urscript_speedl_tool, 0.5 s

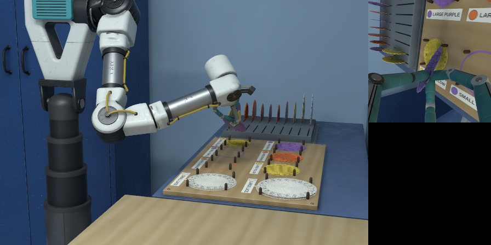R 166 389 1801, 20 66 73, -52 70 -49, 0, tips 0 -7 198, 5 4 199, -4 4 199. Base. Camera 1300, 0 22 98, 100 0 0

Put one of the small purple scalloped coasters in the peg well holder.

speedl(in_tool([0.041, 0.134, -0.018, -0.02, 0.02, -0.57]), a=5)
rq_move(239)
set_thumb([0.000, 0.000, 0.000])
set_index([0.000, 0.000, 0.000])
set_middle([-0.001, -0.002, 0.000])
set_base([0.000, 0.000, 0.000])
